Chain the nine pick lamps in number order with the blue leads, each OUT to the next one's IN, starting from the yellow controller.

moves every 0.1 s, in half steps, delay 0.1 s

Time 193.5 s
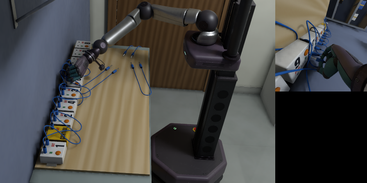C538 R431750593411542484518499402002t518534606i518557608m507545563r490543556l478542551e529701691

hold
R500498506
hold
hold
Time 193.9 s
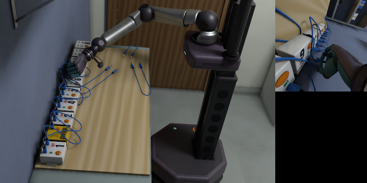C538 R429750598411542483518499402002t518534606i518557608m507545563r490543556l478542551e530705693

R500498503
hold
R502502504
R503504503
R503508503
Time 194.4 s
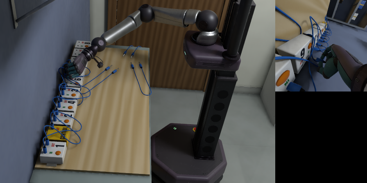C538 R429750598411542484518499402002t518534606i518557608m507545563r490543556l478542551e530705693

R501512501
hold
hold
hold
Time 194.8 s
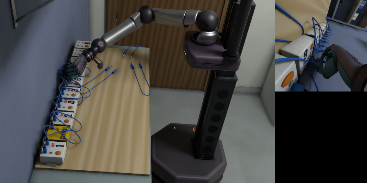C538 R429752598411542484518499402002t518534606i518557608m507545563r490543556l478542551e531707693

hold
R501500501t501508496i502490494l501500501
R501502501t503517491i504483489m500499502r500500501l501499501
R503508500t504525484i506477481m500499501
R503512500t503523485i505478483
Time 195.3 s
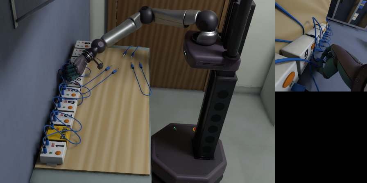C538 R429752598411542484518499402002t518534606i518557608m507545564r490542557l478542551e531708693

R503516500t503521488i505480486m500501498r500501498l500501499
R503516500t502516491i503483489m500501497l500501498
R504514501t502513493i503485491
Rt503516491i504483489m500500499
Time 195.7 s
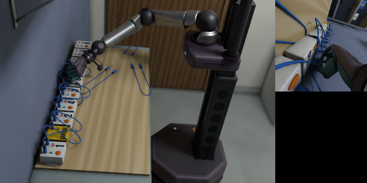C538 R429755598410541484518499402001t518535606i519557608m507545562r490543555l478542550e531710692

Rt503519489i504481486m500500501
R501502501t504521487i505479484l500500501
Rt504523485i506477482
Rt504525483i506475480r500500501
R501500501t502514492i503486491r500500501
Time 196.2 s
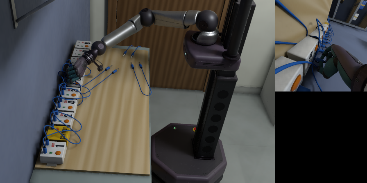C538 R429755598410541484518499402001t517535606i518557608m507545562r490543555l478542550e531711692

R501498501t500499500i500499500r500500499l500500499
Rt500498500i500502500r500500499l500500499
Rt500495501i499504500
R500492503t500494500i499507499m500499503r500499502l501499502
R501484501i499507499m500499506r500499504l501499503
R501476501501500499500t500499500i500504500r500498507l501498506
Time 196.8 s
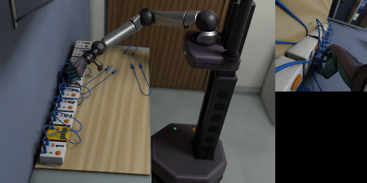C538 R429755598411542484518499402008t517530607i518561608m507545563r490543555l477542550e531711692

R501472501503500497500t500501500i500501500m500500506r500499505l500499503
R501474499i500499500m499500506l501498505
R501482499t500501500r500500502l501499504
R503492500i500499500m500499503r500500502l501499504
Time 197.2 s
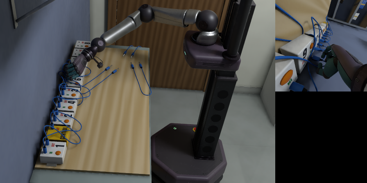C538 R428751598411543484518500402011t517529606i518565608m506544571r490541562l478540556e530705693

Rr500500502
Rm500500501r500500502
Rr500500502
R501500501
R501506501r500499501
R503516500
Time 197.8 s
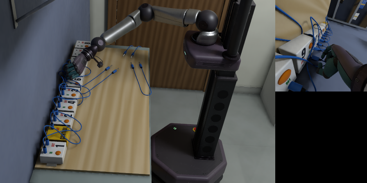C538 R428751598411543484518500402009t517530606i518565608m506543574r490541565l479539559e530704693

R503522500
R503522500
R503516500
hold
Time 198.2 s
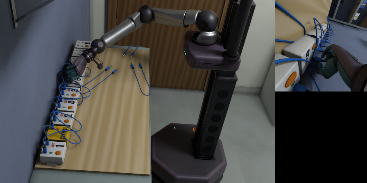C538 R428754598411543484518500402009t517530606i518565608m506543574r490540566l479539559e530707692

hold
hold
R501498501t500505500i500495500
hold
Ri501495500
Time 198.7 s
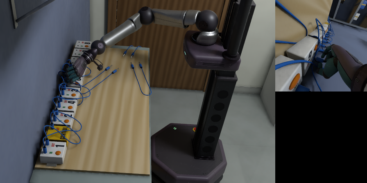C538 R429755598411543484518500402009t517530606i518564608m506543574r490540566l479539559e531708692

Ri501494500
Rt501500499i501496498
Rt501509494i502489493m500500498r500501498l500501498
Rt502517489i503484488m500500497r500500497l501500497
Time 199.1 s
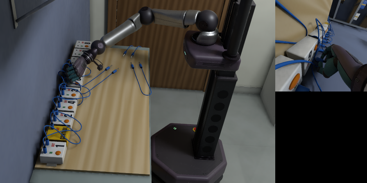C538 R429755598411543484518500402003t518533607i518559609m506543574r490540566l479539559e531708692

Rt502519488i504483488m500500497r500500497l501500497
Rt502519489i504481488m500500497r500500497l501500497
Rm500500497r500500497
Rm500500497r500500497l500500498
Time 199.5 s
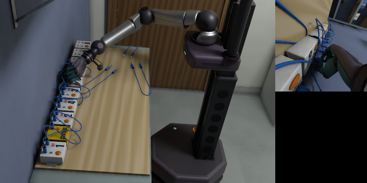C538 R428755598411543484518500402000t518535605i519558607m506544571r490540563l479539557e531709692

Rm500500497r500500497l500500498
hold
Rm500500497r500501497l500501498
hold
R501492501m500500497
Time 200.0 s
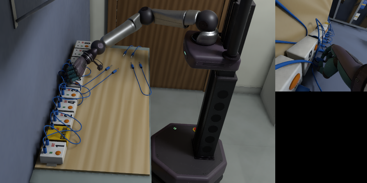C538 R428755598411543484518500402000t518536605i518558608m506544566r490541558l479540553e531709692

R501486501m500501498r499501499l500501499
R501480501
R503478500
Rm500501499r500502499l500501499
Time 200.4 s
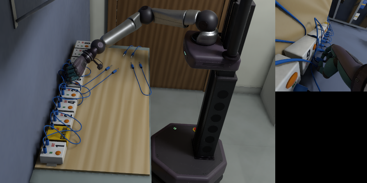C538 R428753598411543484518500402001t518536605i518558608m506545563r490541557l478541552e530707692

R504490501
hold
hold
hold
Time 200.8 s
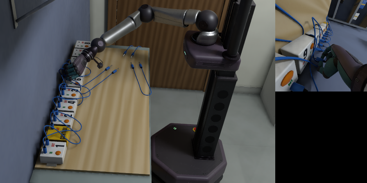C538 R428752598411543484518500402001t518536605i518558608m506545562r490543556l478542551e530705692

R501486501t502517490i504482488
R501474501t501513493i503485491
R503462500t501511494i503487493
R503458500t501509495i502489494
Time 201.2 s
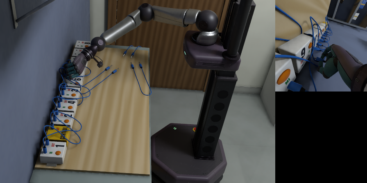C538 R428750598411543484518500402001t518536606i519558608m506545562r490543556l478542551e530704693

R503460500t501508496i502490495
R503466503t501507496i502491495
R506478511t501507497i502492496
R510490521t500506497
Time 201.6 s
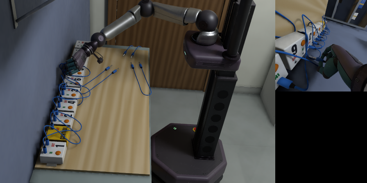C538 R428744598411543484518500402002t518535606i518558608m506545562r490543556l478542551e530698693

R509496520i501493496
hold
Rt501506498
hold
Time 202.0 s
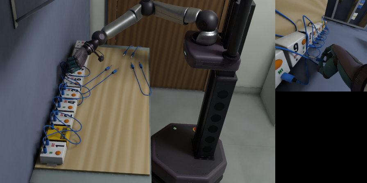C538 R429743601411543484518500402002t518535605i519558608m506545562r490543556l478542551e531697696

hold
R503512503496500499500
R503526503493500499500
R502536504490500499500
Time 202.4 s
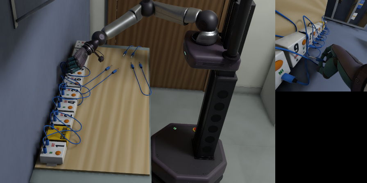C538 R430744601411543484518499402002t518534606i519558608m506545562r490543556l478542551e531698696

R500536503489500500500
R500526503
R501514501
R503504491
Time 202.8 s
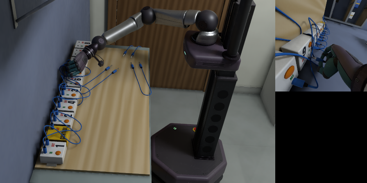C538 R429749601412543481518494402002t518534606i519558608m506545562r490543556l478542551e533710696

R504500479
R502498469
R502498469
R502498477
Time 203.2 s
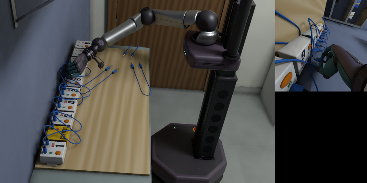C538 R429750598411542481518493402002t518534606i519558608m506545562r490543556l478542551e532710694

R503498489
R499496507
R498496517
R499496518
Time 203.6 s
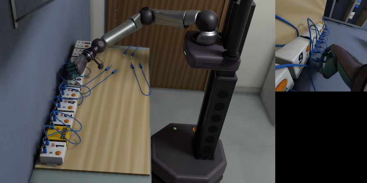C538 R429750596411542481518494402002t518534606i519558608m506545562r490543556l478542551e531709693

R500498511
hold
R501498501
hold
hold
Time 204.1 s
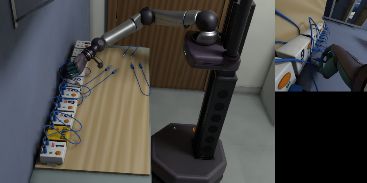C538 R429750598411542481518494402002t518534606i519558608m506545562r490543556l478542551e532710694

R503498500506500503500
R503498500511500505500
R503500500
R501504501
R501508501
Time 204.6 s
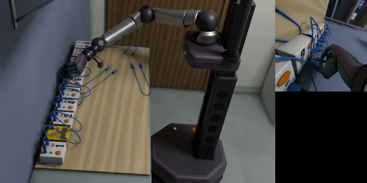C538 R429750598411541483518498402002t518534606i519558608m506545562r490543556l478542551e531707693

R501510501501500501500
R503508500
hold
hold
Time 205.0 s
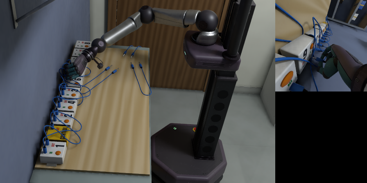C538 R429751598410541483518499402002t518534606i519558608m506545562r490543556l478542551e531707693

hold
R501500501t501508496i501491495m500499501l500500501
R501502501t502517491i503484490m500499502r500499501l501499501
R501508501t504525484i506477483
R501512501
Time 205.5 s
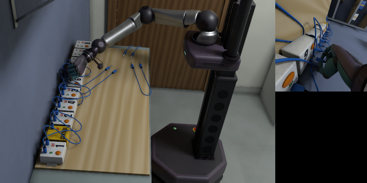C538 R429752598410541483518500402001t518535606i518557608m506545563r490543556l478542551e531708693

R503516500t504525484i506476482m500501499r500501499l500501500
R503516500
R503514500t504525483i506476481l500501499
hold
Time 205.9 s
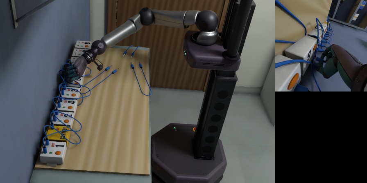C538 R429754598410541484518499402001t518535606i518557608m506545563r490543556l478542551e531710693

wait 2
R503500500t503520488i505481486
R503498500t501507496i502492496
Rt500499500i500501500
R503496500t500496501i500503500
